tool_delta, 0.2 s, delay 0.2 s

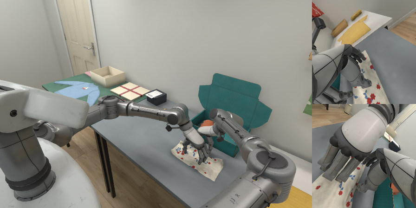R 241 670 692, 0 100 0, -76 0 65, 71, tips 11 7 134, 24 94 135, 7 95 135, -11 95 131. L 186 670 627, 0 100 0, -75 1 66, 71, tips 11 -7 134, 25 -94 135, 6 -95 135, -12 -95 131. Base. Camera 724, 0 51 86, 100 -1 0

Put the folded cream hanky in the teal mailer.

R501500536497500500486t501507500i500490500m500491500r500491500 L501501536503500500485t502493500i500510500m500509500r500509500 B500500500
